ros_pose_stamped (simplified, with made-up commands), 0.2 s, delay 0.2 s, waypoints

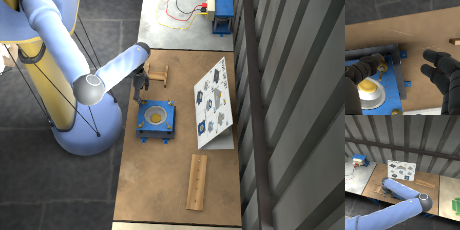R 510 -373 115, 0 -2 -100, 27 96 -2, 72, tips 0 -48 177, 15 47 178, -15 47 178. Base. Camera 676 -1593 1811, 0 54 -84, 100 -1 -1
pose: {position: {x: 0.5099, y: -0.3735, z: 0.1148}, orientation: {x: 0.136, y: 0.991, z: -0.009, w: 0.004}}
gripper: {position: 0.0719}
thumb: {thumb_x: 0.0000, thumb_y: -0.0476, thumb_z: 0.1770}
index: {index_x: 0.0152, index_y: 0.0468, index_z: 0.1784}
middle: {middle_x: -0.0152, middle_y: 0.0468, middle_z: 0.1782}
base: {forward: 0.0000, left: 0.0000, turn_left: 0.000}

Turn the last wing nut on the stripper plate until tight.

pose: {position: {x: 0.5018, y: -0.3681, z: 0.1667}, orientation: {x: 0.136, y: 0.991, z: -0.003, w: 0.003}}
gripper: {position: 0.0399}
thumb: {thumb_x: 0.0000, thumb_y: -0.0160, thumb_z: 0.1689}
index: {index_x: 0.0152, index_y: 0.0467, index_z: 0.1785}
middle: {middle_x: -0.0152, middle_y: 0.0469, middle_z: 0.1777}
base: {forward: -0.0001, left: 0.0003, turn_left: 0.001}
